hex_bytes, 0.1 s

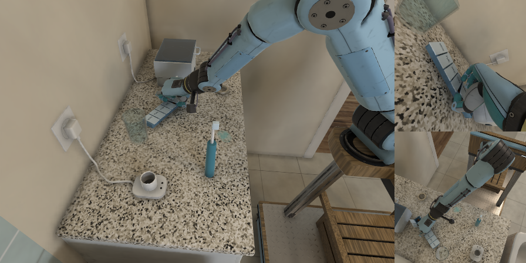R -89 544 692, -10 91 40, -96 -19 21, 22, tips 17 21 107, 17 72 107, 6 43 74, -10 40 66, -22 39 59. Camera 563, 1 71 71, 100 -1 0

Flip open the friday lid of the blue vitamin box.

7BD84A7A07727C982BC5C800800800800800800800800800800800800800800800
